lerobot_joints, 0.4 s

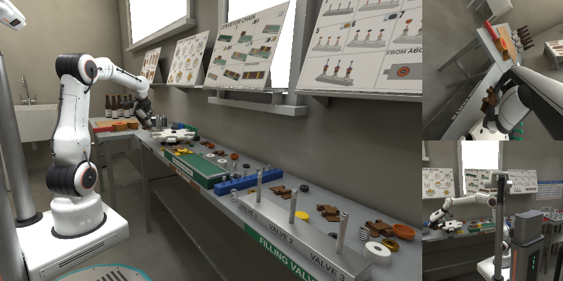R joints -32 8 95 5 47 -75, 583 359 91, 35 -13 -93, 23 97 -6, 21, tips 24 38 154, 24 96 156, 9 64 89, -14 61 80, -31 59 72. Torso joints 267. Base. Camera -156 -805 364, 72 64 -25, 67 -74 1
{"j1.pos": -31.5, "j2.pos": 7.6, "j3.pos": 95.4, "j4.pos": 4.9, "j5.pos": 46.6, "j6.pos": -74.9, "grip.pos": 15, "thumb_x.pos": 23.8, "thumb_y.pos": 37.7, "thumb_z.pos": 154.5, "index_x.pos": 24.0, "index_y.pos": 96.2, "index_z.pos": 155.9, "middle_x.pos": 9.1, "middle_y.pos": 63.6, "middle_z.pos": 89.1, "ring_x.pos": -14.2, "ring_y.pos": 60.5, "ring_z.pos": 79.8, "little_x.pos": -31.0, "little_y.pos": 59.0, "little_z.pos": 72.3, "t1.pos": 266.9, "forward.pos": 0.0, "left.pos": 0.0, "turn_left.pos": 0.0}

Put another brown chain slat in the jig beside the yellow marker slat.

{"j1.pos": -30.6, "j2.pos": -3.8, "j3.pos": 103.3, "j4.pos": -24.2, "j5.pos": 51.7, "j6.pos": -35.6, "grip.pos": 4, "thumb_x.pos": 24.6, "thumb_y.pos": 46.8, "thumb_z.pos": 151.3, "index_x.pos": 24.9, "index_y.pos": 86.9, "index_z.pos": 152.9, "middle_x.pos": 9.1, "middle_y.pos": 64.4, "middle_z.pos": 88.8, "ring_x.pos": -14.8, "ring_y.pos": 60.4, "ring_z.pos": 80.0, "little_x.pos": -30.4, "little_y.pos": 59.0, "little_z.pos": 72.3, "t1.pos": 266.8, "forward.pos": -0.1, "left.pos": 0.0, "turn_left.pos": 0.0}
